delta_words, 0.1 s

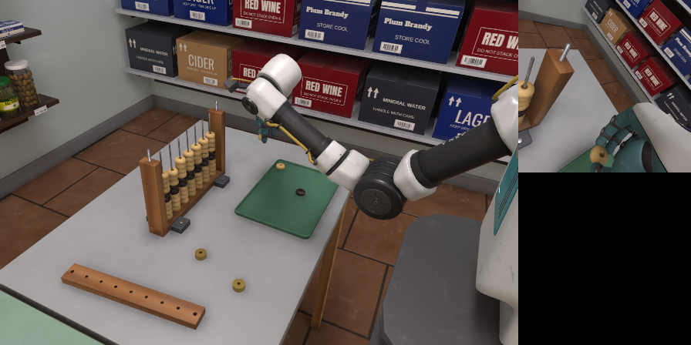R 33 495 895, 0 100 -1, -9 1 100, 18, tips 14 30 124, 21 64 126, 4 62 125, -13 58 121, -27 60 109. Base. Camera 650, 3 57 82, 100 -4 0

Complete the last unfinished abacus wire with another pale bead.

R left 13 up 37 near 10 ccw 10 close 15t501510498i499492498m500498499r500501500l500500500 B500500500
